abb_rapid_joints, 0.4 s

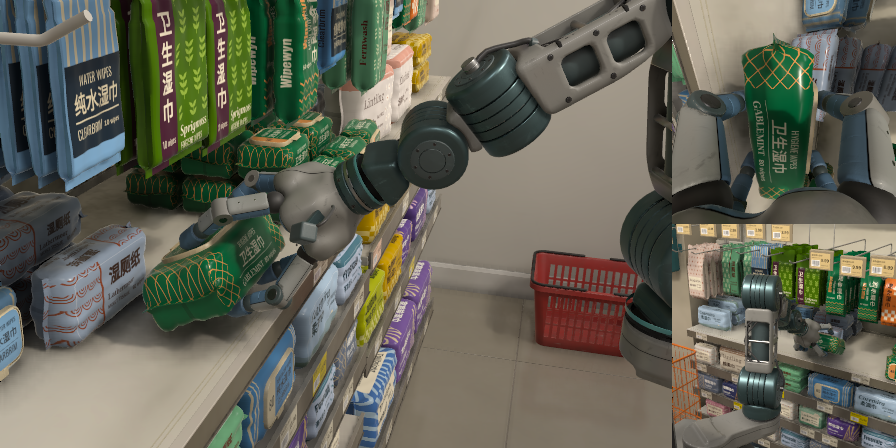R joints 25 -45 0 131 16 -4 58, 690 1 75, 82 0 -57, 40 -71 58, 101, tips 0 -61 158, 60 0 159, 0 60 160, -61 0 159. Torso joints 505. Camera 370 807 443, 23 -91 -36, -97 -25 3
MoveAbsJ [25.4,-45.0,-0.4,130.5,16.2,-3.8,57.6], vmax, fine, tool0;
g_MoveTo 101.5;
Set_thumb [0.0,-60.7,158.4];
Set_index [59.8,0.0,159.3];
Set_middle [0.0,59.8,159.5];
Set_ring [-60.9,0.0,159.1];
Set_torso [504.9];

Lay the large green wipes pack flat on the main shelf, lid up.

MoveAbsJ [25.3,-43.9,3.4,129.0,15.6,-6.9,57.3], vmax, fine, tool0;
g_MoveTo 86.6;
Set_thumb [0.0,-45.7,157.4];
Set_index [41.9,-8.0,157.3];
Set_middle [-4.0,44.8,157.6];
Set_ring [-34.9,-8.0,156.1];
